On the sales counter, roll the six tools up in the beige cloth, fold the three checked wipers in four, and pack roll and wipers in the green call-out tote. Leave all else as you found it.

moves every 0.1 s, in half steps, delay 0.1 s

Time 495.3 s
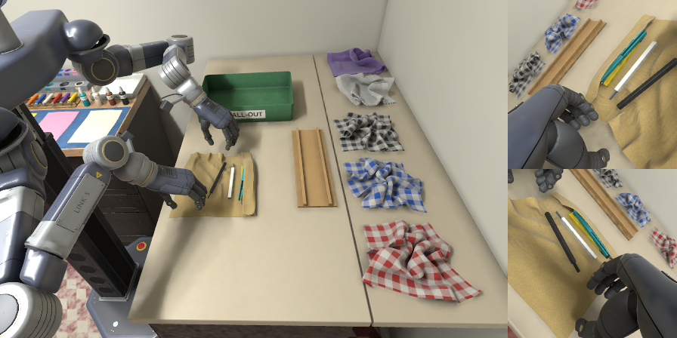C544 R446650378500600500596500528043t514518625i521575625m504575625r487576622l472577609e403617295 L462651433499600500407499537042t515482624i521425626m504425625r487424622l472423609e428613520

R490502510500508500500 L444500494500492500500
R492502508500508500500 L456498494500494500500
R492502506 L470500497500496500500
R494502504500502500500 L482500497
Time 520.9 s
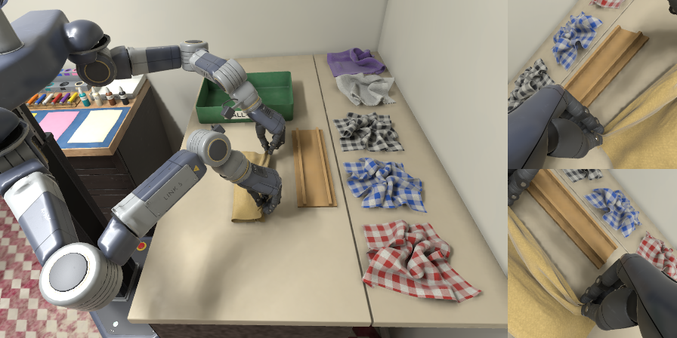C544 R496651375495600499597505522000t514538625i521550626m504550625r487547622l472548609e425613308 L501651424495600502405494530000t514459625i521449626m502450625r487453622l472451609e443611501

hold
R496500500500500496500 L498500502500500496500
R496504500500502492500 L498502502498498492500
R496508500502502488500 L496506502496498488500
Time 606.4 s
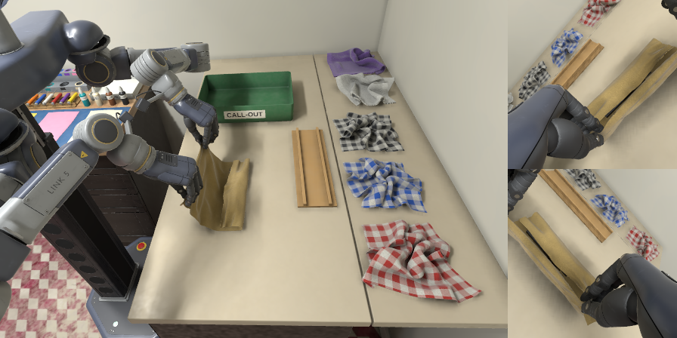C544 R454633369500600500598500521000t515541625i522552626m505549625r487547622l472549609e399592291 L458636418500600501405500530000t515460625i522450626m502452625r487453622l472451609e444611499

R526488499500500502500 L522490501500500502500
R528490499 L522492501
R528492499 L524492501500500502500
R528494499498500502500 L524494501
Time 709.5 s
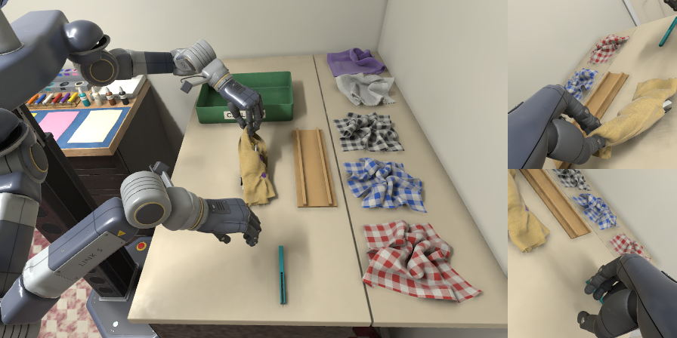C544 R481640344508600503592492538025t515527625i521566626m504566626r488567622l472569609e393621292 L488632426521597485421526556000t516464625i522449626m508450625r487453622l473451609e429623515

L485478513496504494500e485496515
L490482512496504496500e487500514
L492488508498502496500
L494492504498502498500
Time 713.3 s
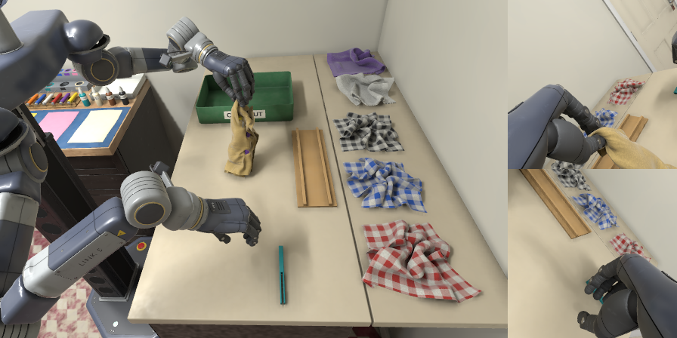C544 R481640344508600503592492538025t515527625i521566626m504566626r488567622l472569609e393620292 L485608422539587468434550556000t516464625i522449626m508450625r487453622l473451609e428619517

hold
hold
hold
R496500496 L496494498
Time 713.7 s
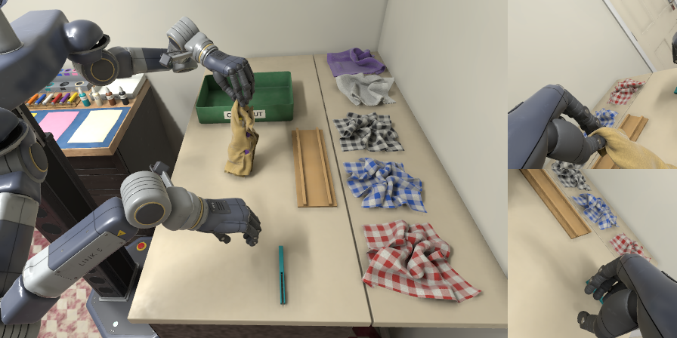C544 R481640344508600503592492538025t515527625i521566626m504566626r488567622l472569609e393620292 L485608423539587468434550556000t516464625i522449626m508450625r487453622l473451609e428619517

R494500492500498498500 L496490494500496500500
R493500486 L496486488500492500500
R491500478502498496500 L497482484498490500500
R489502472502496496500 L497476482500486500500
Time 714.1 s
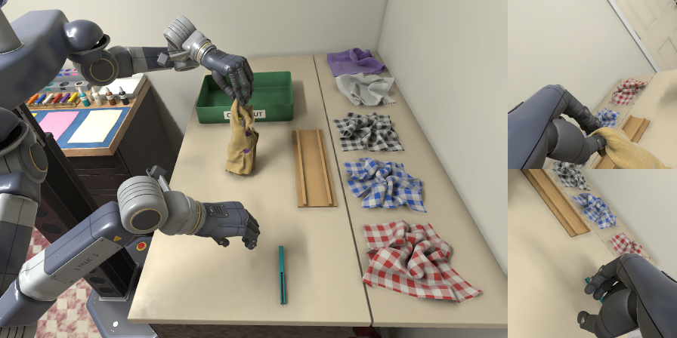C544 R480640341509600503592490539025t515527625i521566626m504566626r488567622l472569609e391621292 L485606421540587470431550553000t516464625i522449626m508450625r487453622l473451609e431617516

R485504469502494496500 L495472478500484498500
R485504467502494496500 L495472476500482500500
R487504467502496496500 L495476474500482500500
R487504467502496494500 L497480472500482500500e534458459
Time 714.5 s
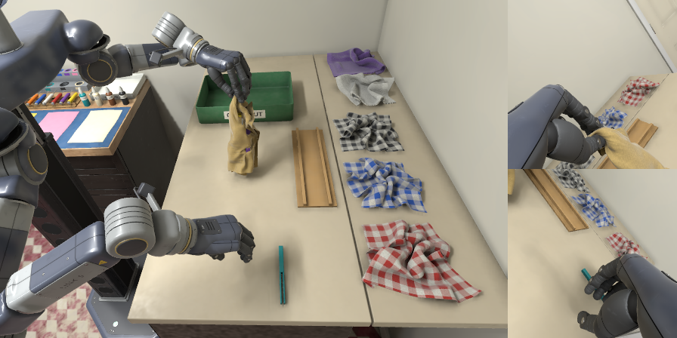C544 R478641334512599506590487542025t515527625i521566626m504566626r488567622l472569609e384625292 L485601416543587475425550544000t516464625i522449626m508450625r487453622l473451609e438610510

R487502469502496494500e474510501 L495486470500482502500e532458455
R489502476502496496500 L495492466500480502500e532464445
R491502482 L495496462500478502500e530462441
R492500488500498500500 L495498462500478502500e529466435
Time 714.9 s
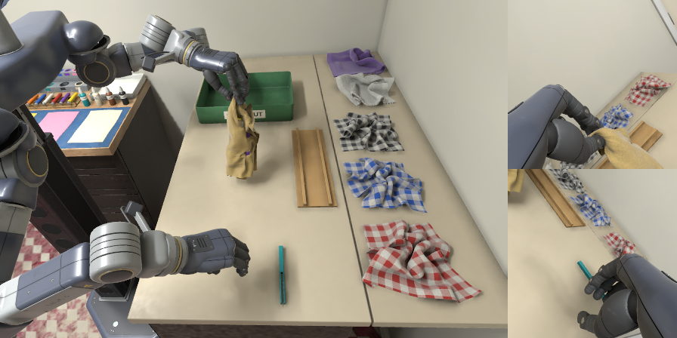C544 R476642328515599508588483545025t515527625i521566626m504566626r488567622l472569609e378628293 L485599408545587481419549532000t516464624i522449626m508450625r487453622l473451609e445602499

R494500494 L495498462502478502500e525468431
L495500462502478504500e521470431
L495498462500478504500
R498498502 L495500462500478502500
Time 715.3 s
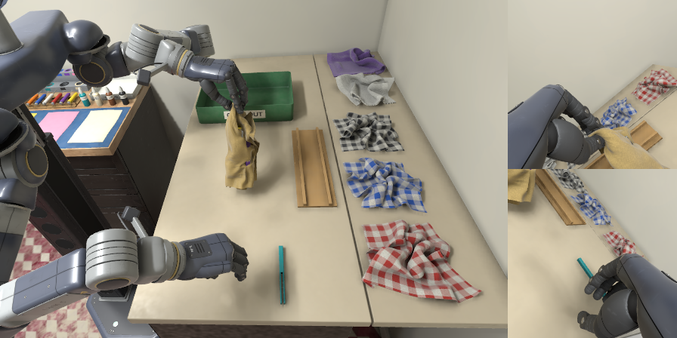C544 R475642326515599508588483545025t515527625i521566626m504566626r488567622l472569609e377629293 L484599399545589490413546518000t516464624i522449626m508450625r487453622l473451609e451594484

L495498462500478502500
L495498462500480504500
L495498462502480502500t505460479
L495500466502480502500
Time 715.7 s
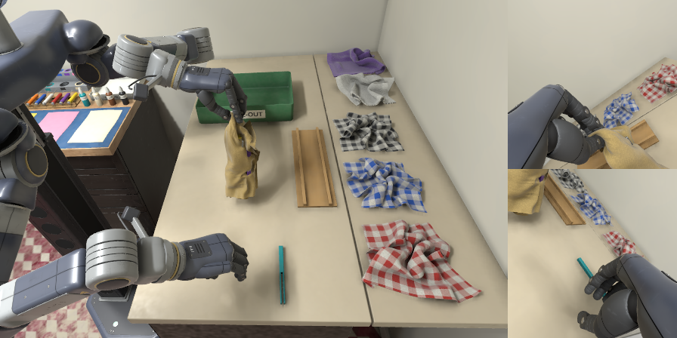C544 R475642326515599508588483545025t515527625i521566626m504566626r488567622l472569609e377628293 L484599390544590497410544504000t515464624i522450626m508450625r487453622l473451609e453590468

L495500470500482502500
L497498478500486502500
L497498486500490500500
L496500494
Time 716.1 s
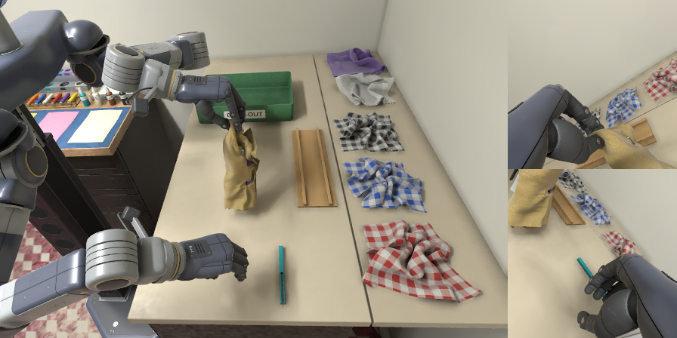C544 R475642326515599508588483545025t515527625i521566626m504566626r488567622l472569609e377628293 L484599384543590504410543493000t515463624i522450626m508449626r487453622l473451609e451587455

L498500500
L498500504500500502500
L498504504
L498508504498500502500e502502506
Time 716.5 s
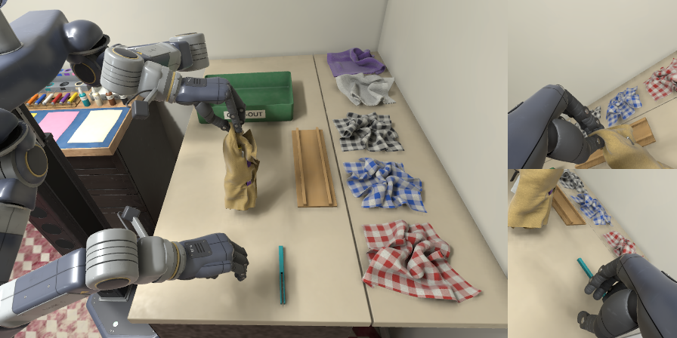C544 R475642326515599508588483545025t515527625i521566626m504566626r488567622l472569609e377628293 L483599383542591504410542492000t515463624i522450626m508449626r487453622l473451609e451587453

L498512506498500502500e502502508
L498516510500500504500
L500520510500500506500
L500522510498500506500
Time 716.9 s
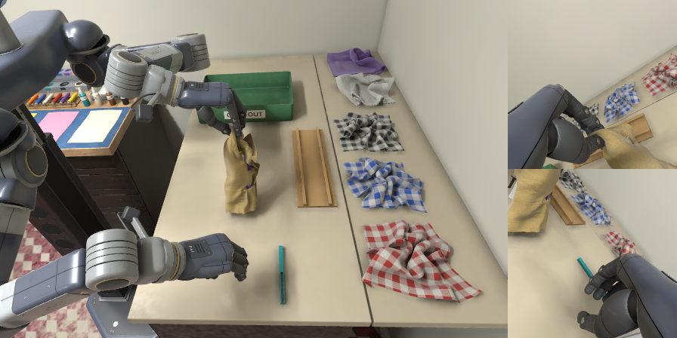C544 R475642326515599508588483545025t515527625i521566626m504566626r488567622l472569609e377628293 L484604385539592504408539491000t515463625i522450626m508449626r487453622l473451609e452589455

L498522510498500506500
L500522512500500506500
L500522512500500504500
L497522514500500504500
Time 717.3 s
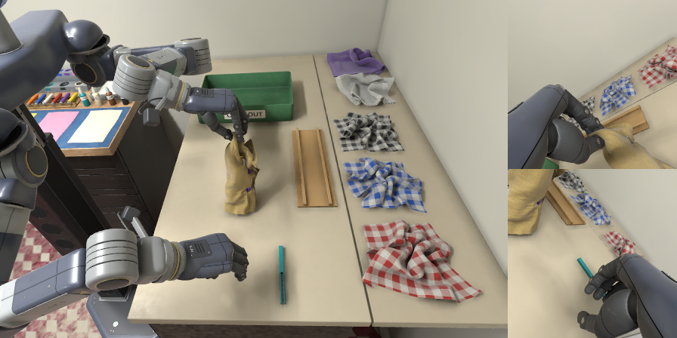C544 R475642326515599508588483545025t515527625i521566626m504566626r488567622l472569609e377628293 L484608386536593503407536491000t515463625i522450626m508449626r487453622l473451609e452592457

L499518516500500506500
L499518520500500506500
L499518520500500504500
L499516522500500504500
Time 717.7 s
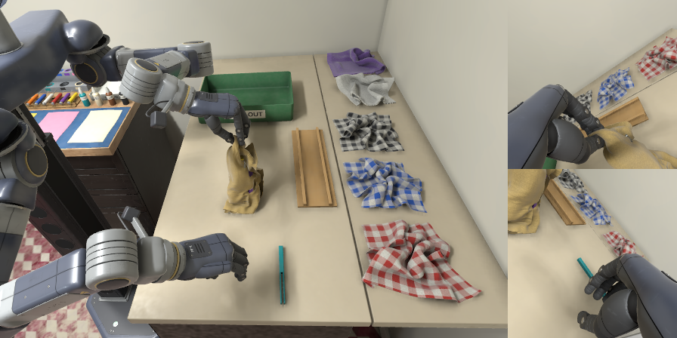C544 R475642326515599508588483545025t515527625i521566626m504566626r488567622l472569609e377628293 L484613390532595503406532491000t515463625i522450626m508449626r487453622l473451609e453595460

L499516522500500506500e503508522
L499516522498500506500e501504522
L499516522498498504500e501508522
L499516522500500504500e499516516
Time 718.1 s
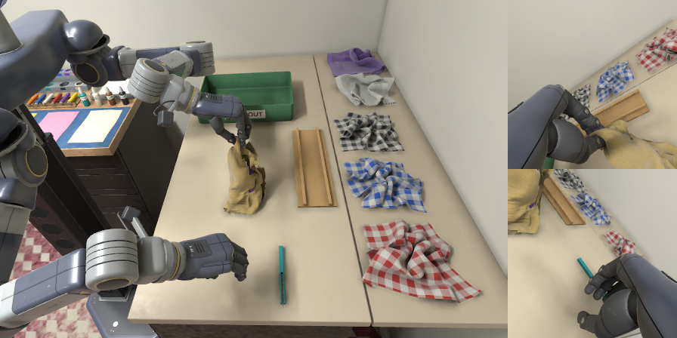C544 R475642326515599508588483545025t515527625i521566626m504566626r488567622l472569609e377628293 L484617394528596502405529491000t515463625i522450626m508449626r487453622l473451609e453597465

L499514522500500504500e499518518
L499516522500500506500e499512520
L499518522500500506500
L499516520500500504500
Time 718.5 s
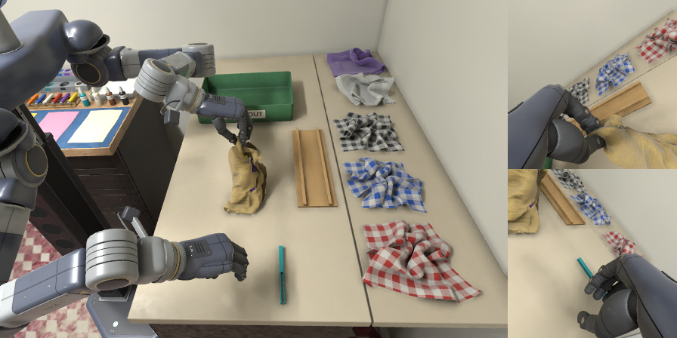C544 R475642326515599508588483545025t515527625i521566626m504566626r488567622l472569609e377628293 L484621398525597502404525491000t515463625i522450626m508449626r487453622l473451609e453601469

L501516520500500504500
L499516522500500504500
L499516522500500504500
L499516522500500504500
